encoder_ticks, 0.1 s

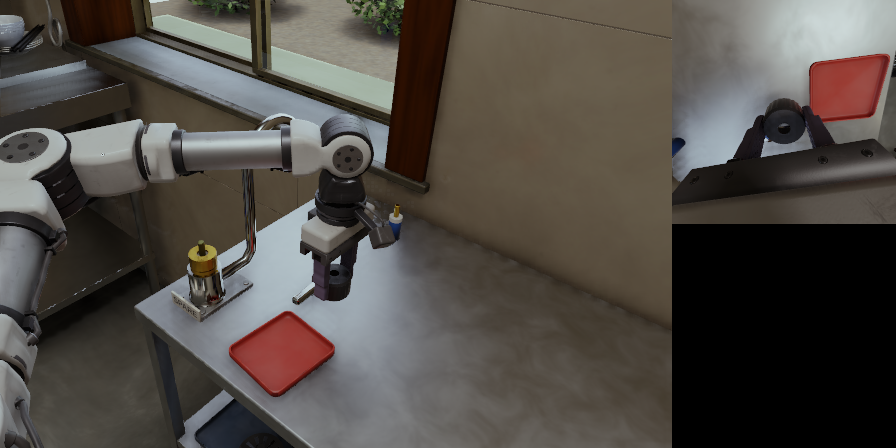R joints -62 103 85 101 76 93 43, 729 92 75, -1 0 -100, -99 -13 1, 50. Torso joints 532. Base. Camera 306 -305 584, 60 56 -57, 71 -70 5
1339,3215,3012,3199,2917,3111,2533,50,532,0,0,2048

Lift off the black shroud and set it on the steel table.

1391,3180,3043,3182,2960,3085,2642,40,532,0,0,2048
